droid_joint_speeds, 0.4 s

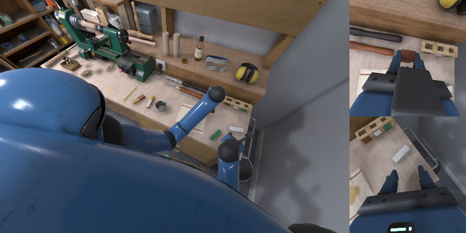R joints -29 -17 140 -34 -91 -138, 411 -172 284, 65 -27 -71, -39 -92 0, 54. L joints -27 21 106 -19 -86 22, 628 17 333, 70 0 -71, 0 -100 0, 35. Torso joints 630. Base. Camera 88 30 902, 43 22 -88, 46 -89 0

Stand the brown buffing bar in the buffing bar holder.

[0.00, 0.00, 0.00, 0.00, 0.00, 0.00, 0.42, -0.21, 0.34, -0.57, -0.14, 0.16, 0.25, 0.73, 0.000, 0.000, 0.000, 0.000]
